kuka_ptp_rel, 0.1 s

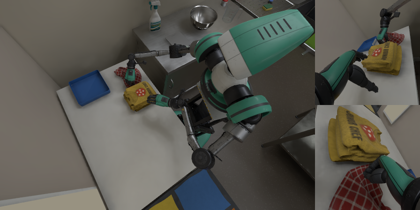R joints 27 42 -14 64 82 -79 -82, 485 -364 844, 2 3 -100, 35 94 3, 0, tips 14 45 124, 20 51 126, 3 46 125, -12 47 121, -28 49 109. L joints 65 30 -100 123 0 -59 82, 361 -107 955, 26 -28 -92, -75 54 -38, 96, tips 15 12 123, 21 -104 125, 4 -107 125, -13 -107 121, -28 -105 102. Torso joints 345. Base. Camera 533 354 1916, -16 -41 -90, -96 27 5

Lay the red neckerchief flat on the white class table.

R: PTP_REL {A1 0.11, A2 0.23, A3 0.08, A4 0.30, A5 0.11, A6 -0.48, A7 0.43}
R: SET_thumb({thumb_x -1.3, thumb_y -12.4, thumb_z 4.5})
R: SET_index({index_x 1.0, index_y 7.2, index_z 2.5})
R: SET_middle({middle_x -0.3, middle_y 4.4, middle_z 1.6})
R: SET_ring({ring_x 0.0, ring_y 1.2, ring_z 0.0})
R: SET_little({little_x -0.3, little_y 1.9, little_z 0.1})
